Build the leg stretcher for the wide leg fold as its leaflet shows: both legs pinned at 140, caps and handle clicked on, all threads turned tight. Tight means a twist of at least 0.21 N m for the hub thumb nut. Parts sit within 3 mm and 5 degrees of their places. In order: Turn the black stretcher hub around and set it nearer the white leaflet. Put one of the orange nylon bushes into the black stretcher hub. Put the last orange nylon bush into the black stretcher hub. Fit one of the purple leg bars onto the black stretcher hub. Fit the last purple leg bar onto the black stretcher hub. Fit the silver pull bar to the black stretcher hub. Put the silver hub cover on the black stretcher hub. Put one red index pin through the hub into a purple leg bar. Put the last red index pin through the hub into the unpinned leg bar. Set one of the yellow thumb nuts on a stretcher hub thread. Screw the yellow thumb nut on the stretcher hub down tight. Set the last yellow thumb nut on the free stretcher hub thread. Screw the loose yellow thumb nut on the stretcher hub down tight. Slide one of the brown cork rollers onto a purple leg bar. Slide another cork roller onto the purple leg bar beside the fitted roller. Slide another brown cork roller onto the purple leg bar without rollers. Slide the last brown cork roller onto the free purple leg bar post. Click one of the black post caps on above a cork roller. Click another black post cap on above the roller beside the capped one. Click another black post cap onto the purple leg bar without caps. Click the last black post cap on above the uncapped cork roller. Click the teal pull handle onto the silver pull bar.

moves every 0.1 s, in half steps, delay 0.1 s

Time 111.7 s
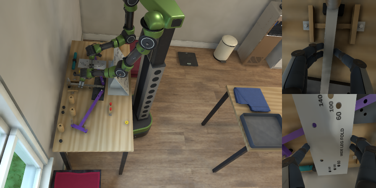C555 R449888594499600498501498400098t500443646i512559647m488559647e525814615 L429906543476596489501511599020t500518644i512481647m488481646e516808514

L505462497t500513501i500488500m500488500
L510446492500498498500t500513501
L533436473501492496500m500491500
L560438449502484492500t500505500
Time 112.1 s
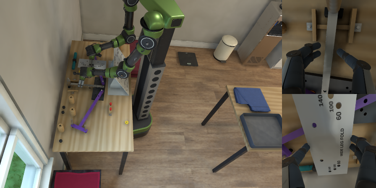C555 R449888594499600498501498400098t500443646i512559647m488559647e525814615 L429900542476597489501511599042t500530645i512470647m488471647e519809513

L591448421502478490500
R503494497500502500500 L610458403503474488500
R511492482500512500500 L623468392503474488500
R516488461500526502500 L628474389503474488500
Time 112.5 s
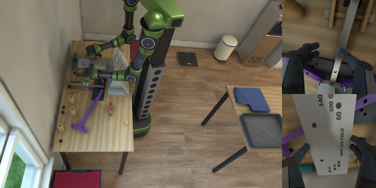C555 R449888594500600498501498400098t500443646i512559647m488559647e525814615 L443892531482598489490510599048t500533645i512468647m488468647e535813508

R519486429494542507500 L629478389503474488500
R516484399487554511500 L629480389503474488500
R500486370477560517500 L629480389503472488500
R485490350470564522500 L629482389505472489500
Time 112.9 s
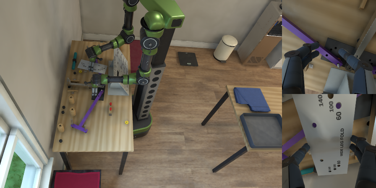C555 R451887583495600495479494402098t500443646i512559647m488559647e523814614 L463888513490599489477508597048t500533645i512468647m488468647e555815506

R484490342467572519500 L630484387505472489500
R499488343464582512500 L628488389505474489500
R527484362465590502500 L617494399505476489500
R558482388469596493500 L603500412504476491500
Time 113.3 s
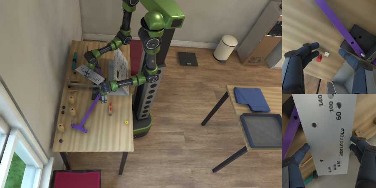C555 R449886558480597483445475421098t500443646i512559647m488559647e516815610 L483886495497600491463507593048t500533645i512468647m488468647e570812512

R588486426480600481500 L582510431502480492500
R607492456491600471500 L562516449502484492500
R600506470507590461500 L543518467501488494500
R577520471521576456500 L527514480
